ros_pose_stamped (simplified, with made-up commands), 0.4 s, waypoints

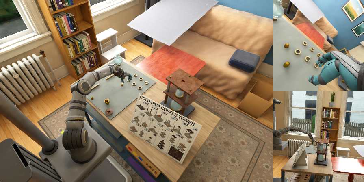R 620 233 131, -1 0 -100, 97 -25 -1, 40, tips 13 13 105, 17 65 105, 3 66 105. Base. Camera -6 -456 1063, 48 45 -75, 67 -74 -1
pose: {position: {x: 0.6202, y: 0.2334, z: 0.1312}, orientation: {x: -0.789, y: -0.614, z: 0.003, w: 0.002}}
gripper: {position: 0.0397}
thumb: {thumb_x: 0.0128, thumb_y: 0.0134, thumb_z: 0.1046}
index: {index_x: 0.0174, index_y: 0.0653, index_z: 0.1051}
middle: {middle_x: 0.0031, middle_y: 0.0661, middle_z: 0.1050}
base: {forward: 0.0000, left: 0.0000, turn_left: 0.000}

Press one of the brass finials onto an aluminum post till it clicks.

pose: {position: {x: 0.6321, y: 0.3026, z: 0.0660}, orientation: {x: -0.704, y: -0.710, z: -0.001, w: 0.001}}
thumb: {thumb_x: 0.0130, thumb_y: 0.0134, thumb_z: 0.1047}
index: {index_x: 0.0174, index_y: 0.0650, index_z: 0.1051}
middle: {middle_x: 0.0031, middle_y: 0.0658, middle_z: 0.1047}
base: {forward: 0.0000, left: 0.0002, turn_left: 0.000}
